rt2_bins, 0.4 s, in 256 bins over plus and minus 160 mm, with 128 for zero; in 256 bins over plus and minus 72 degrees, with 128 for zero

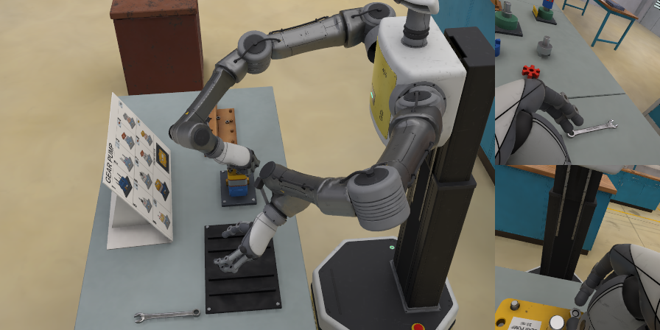R 530 39 116, -10 -33 -94, -97 23 2, 7, tips 17 34 122, 18 67 124, 7 47 78, -11 43 70. L 597 381 157, 76 -27 -59, -18 -96 21, 68, tips 12 -9 134, 26 -93 135, 7 -93 135, -11 -44 71. Base. Camera 555 1336 1279, -2 -75 -66, -100 6 -3

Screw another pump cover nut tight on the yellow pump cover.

0 127 129 129 128 128 217 239 128 128 128 128 128 128 127 128 129 128 128 129 128 129 128 128 128 128 88 128 128 128 128 128 128 128 128 128 128 128 128 128 128 128
